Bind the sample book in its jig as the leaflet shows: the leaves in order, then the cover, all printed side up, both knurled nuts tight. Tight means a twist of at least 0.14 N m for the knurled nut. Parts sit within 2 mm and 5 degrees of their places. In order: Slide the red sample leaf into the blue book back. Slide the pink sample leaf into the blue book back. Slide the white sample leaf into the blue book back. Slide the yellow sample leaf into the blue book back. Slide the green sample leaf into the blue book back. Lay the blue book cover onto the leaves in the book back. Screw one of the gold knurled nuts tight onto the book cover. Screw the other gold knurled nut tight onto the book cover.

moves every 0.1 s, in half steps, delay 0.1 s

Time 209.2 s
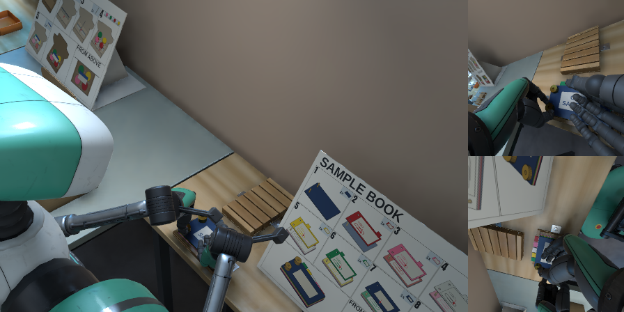C543 R497738440478528594507596473017t515531625i521563625m504563626r488563621l472565610e479725326 L478744448501600505464505407005t517467624i515438625m507456565r490459557l478459552e386721427

L500498500500550498500
L500498498500540500500t499485495i503518493m500499499r500498499l500499499
L500498500500538500500
L500498500498540500500
L500500500498554500500
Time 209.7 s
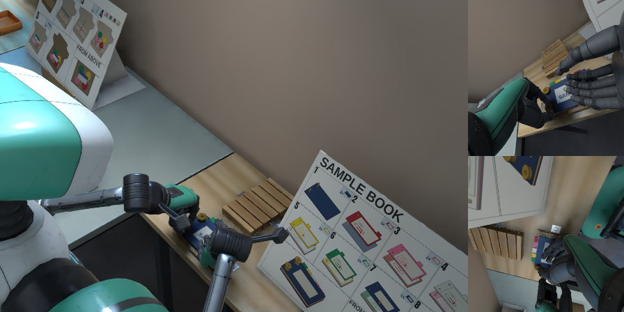C543 R497738440478528594507596473017t515531625i521563625m504562625r488563621l472565610e479725326 L478744448503600504431505428006t516467624i515438625m507455563r490457556l478458551e376716435

Rm500503500 L500500500500582500500e448440564
L500500500500604500500
L498500500498612500500
L498498500498604500500
Rm499504501 L500498502498584498500
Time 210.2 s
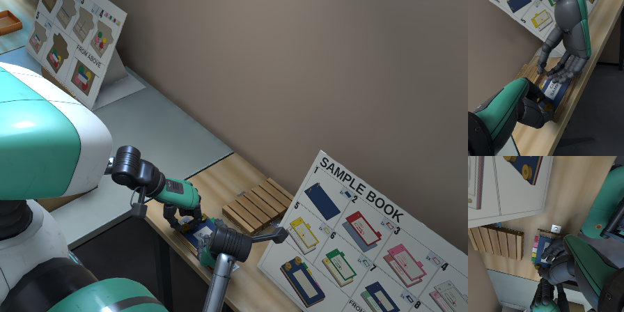C543 R497738440478528594507596473016t515531625i521563625m504562625r488563621l472565610e479725326 L478744448504600501400504503006t515467624i515438625m507455563r490457556l478458551e368699452

L500498500498550498500t500491497i502511496
L500498500498500498500t499498500i500502500
Rm500504501 L500498498498454500500t499501500i500499500
L500500496498418500500t499501500i500498500
L500500498500406500500t500501500i500498500
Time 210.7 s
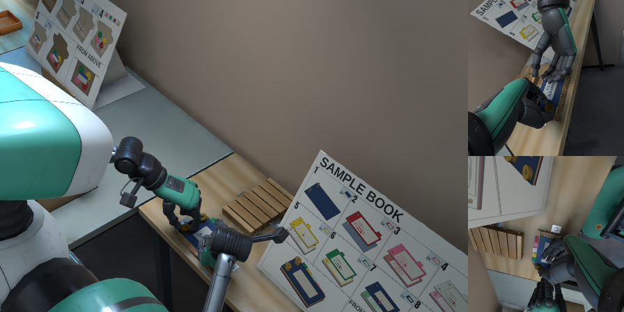C543 R497738440478528594507596473017t515531625i521563625m504563625r488563621l472565610e479725326 L478744448505600500400505495009t515469624i515436625m507455563r490457556l478458551e367699451

L500498502500422498500t501502500i500498500
L500498504502444498500i500498500
L500498502502456500500t500502500
L502500500500458502500t500502500m500501504r500500503l500501503
L502500500500460502500m500501506r500501504
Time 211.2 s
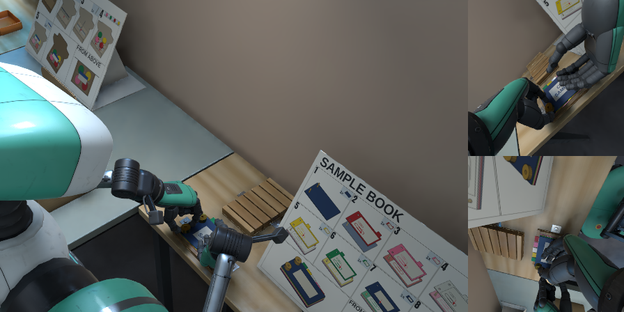C543 R497738440478528594507596473017t515531625i521563625m504563625r488563621l472565610e479725326 L478744448505600503416505446012t515472624i515433625m507455563r490457557l478458551e371709442

L500502500500452500500t500502500m500500506r500502507l501502506
L500500500500424500500m500500503l501501503
L502500500500398500500t500496500i500504500m499500506r500501506l501502505
L504500500500384502500i500505500
L504500498500388502500i500505500
